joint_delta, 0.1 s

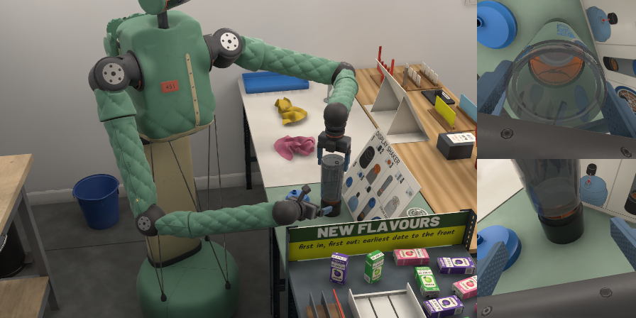R joints 31 6 -47 88 -94 69 -65, 655 269 902, -29 88 -38, 95 32 2, 110. L joints 41 65 -46 122 -107 99 166, 621 376 1018, 0 0 -100, 89 45 0, 91. Torso joints 795. Base. Camera 1849 -757 2074, -73 43 -53, 53 85 -4

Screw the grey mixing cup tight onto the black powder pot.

R495468493449513496460500 L500500500500500500501494 B500500500
